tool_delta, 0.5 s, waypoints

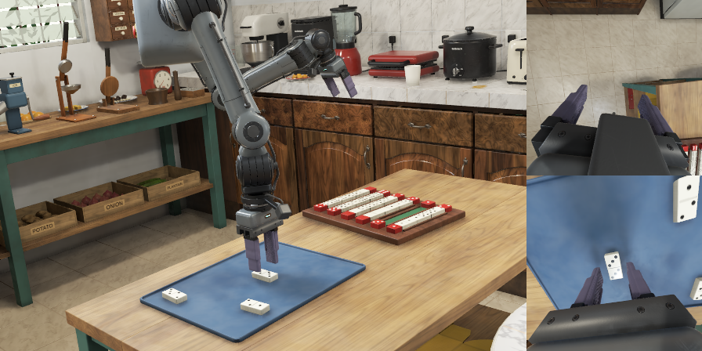R -47 569 1370, 0 100 0, -68 0 -73, 44. L 248 377 2356, 39 91 14, 49 -7 -87, 94. Base. Camera 1434, -2 27 96, 100 8 0

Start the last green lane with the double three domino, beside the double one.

R499500521500500500460 B500500500
